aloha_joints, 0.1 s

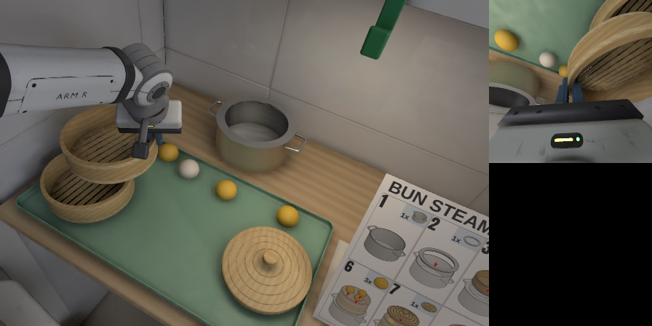R joints -3 -4 117 19 50 -50, 491 81 945, 29 26 -92, -68 73 0, 6. Torso joints 288. Camera 145 -322 1432, 62 33 -72, 58 -80 13
[-0.059, -0.063, 2.034, 0.326, 0.880, -0.866, 0.05, 0.288]

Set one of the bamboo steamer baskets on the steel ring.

[-0.007, -0.014, 1.959, 0.280, 0.873, -0.726, 0.00, 0.289]
